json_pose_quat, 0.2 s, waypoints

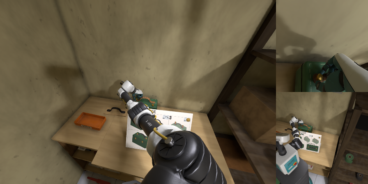R 474 -660 946, 0 0 -100, -18 -98 0, 9, tips 15 30 124, 15 63 125, 6 44 74, -10 40 66, -21 39 59. Base. Head -54 37. Camera 43 -77 1568, 46 -65 -60, -81 -58 0
{"arm": {"position": [0.474, -0.660, 0.946], "rotation": [0.000, 0.996, -0.088, 0.001], "gripper": 0.009, "thumb": [0.015, 0.030, 0.124], "index": [0.015, 0.063, 0.125], "middle": [0.006, 0.044, 0.074], "ring": [-0.010, 0.040, 0.066], "little": [-0.021, 0.039, 0.059]}, "base": [0.000, 0.000, 0.000], "head": [-0.951, 0.641]}

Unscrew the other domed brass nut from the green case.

{"arm": {"position": [0.474, -0.661, 0.946], "rotation": [0.000, 1.000, 0.003, 0.001], "gripper": 0.000, "thumb": [0.016, 0.037, 0.123], "index": [0.016, 0.057, 0.124], "middle": [0.006, 0.044, 0.071], "ring": [-0.010, 0.040, 0.064], "little": [-0.021, 0.039, 0.056]}, "head": [-0.945, 0.641]}
